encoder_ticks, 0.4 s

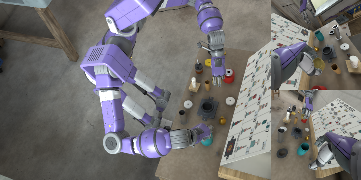R joints 47 54 -9 101 84 -83 -42, 472 -294 184, 1 0 -100, 50 87 1, 72, tips 15 3 124, 24 90 126, 7 90 126, -10 40 66. L joints 84 47 -77 109 74 -50 -13, 454 57 122, 1 -2 -100, -34 94 -2, 41, tips 15 -16 125, 24 -72 126, 6 -73 125, -10 -42 56. Torso joints 433. Base. Camera 709 -817 1527, -38 42 -82, 91 35 -23
2586,2661,1946,3201,3002,1108,1572,72,15,3,124,24,90,126,7,90,126,-10,40,66,3007,2581,1173,3293,2894,1483,1905,41,15,-16,125,24,-72,126,6,-73,125,-10,-42,56,433,0,0,2048

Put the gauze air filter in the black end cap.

2585,2661,1946,3202,3003,1108,1572,72,15,3,124,24,90,126,7,90,126,-10,41,66,2989,2411,1142,3270,2722,1452,2085,27,16,-31,122,23,-65,124,6,-64,123,-10,-42,56,433,0,0,2048
